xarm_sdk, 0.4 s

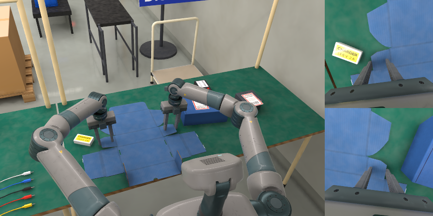R 734 -96 28, 0 7 -100, 8 -99 -7, 51. L 706 249 29, 0 -6 -100, 8 -99 6, 51. Base. Camera -318 268 1077, 74 -22 -64, -25 -97 4
right.set_servo_cartesian([734.0, -96.3, 28.5, -176.2, -0.1, 4.4])
right.set_gripper_position(340)
left.set_servo_cartesian([706.3, 249.3, 28.6, 176.3, 0.0, 4.7])
left.set_gripper_position(341)
base.move(0.0, 0.0, 0.0)

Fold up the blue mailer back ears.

right.set_servo_cartesian([732.4, -74.2, 65.8, -174.0, -0.1, 4.5])
right.set_gripper_position(331)
left.set_servo_cartesian([708.0, 228.6, 66.6, 174.3, 0.2, 4.7])
left.set_gripper_position(333)
base.move(-0.2, 0.1, 0.0)
